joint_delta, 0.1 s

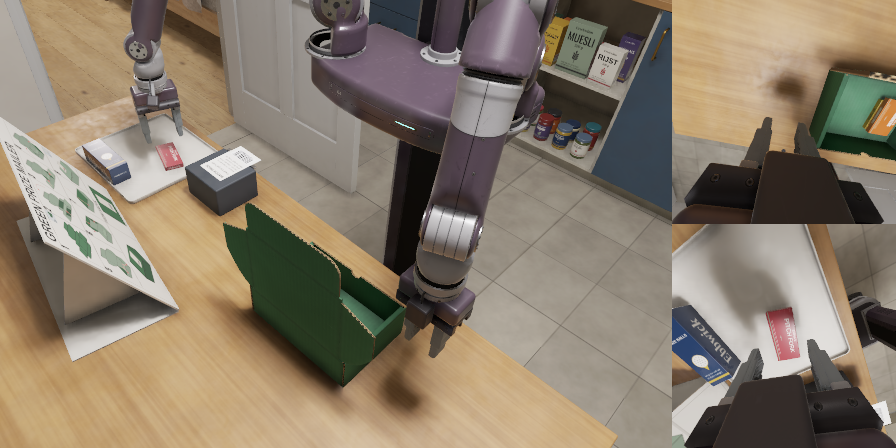R joints 47 46 25 87 -1 22 64, 335 -489 898, -1 0 -100, -93 36 1, 64. L joints 22 36 22 99 0 22 -22, 418 330 956, 0 0 -100, -1 -100 0, 34. Torso joints 812. Base. Camera 864 532 1617, -55 -48 -68, -68 73 3

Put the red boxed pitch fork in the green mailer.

R500512503493500493500500 B500500500
